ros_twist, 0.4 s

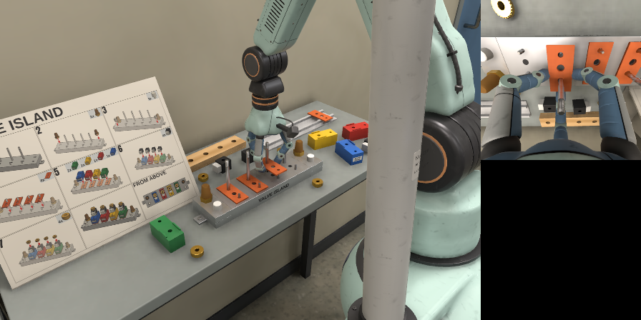R 365 1 57, -2 0 -100, 51 86 -1, 37, tips 0 -28 146, 24 13 146, -22 12 145. Base. Camera -241 555 586, 66 -52 -54, -63 -77 -3

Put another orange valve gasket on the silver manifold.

twist: {linear: {x: 0.001, y: 0.000, z: -0.029}, angular: {x: 0.00, y: 0.00, z: 0.00}}
gripper: {position: 0.023}
thumb: {thumb_x: 0.000, thumb_y: 0.000, thumb_z: 0.000}
index: {index_x: 0.000, index_y: 0.000, index_z: 0.000}
middle: {middle_x: -0.003, middle_y: 0.002, middle_z: 0.002}
cmd_vel: {linear: {x: 0.000, y: 0.000}, angular: {z: 0.000}}
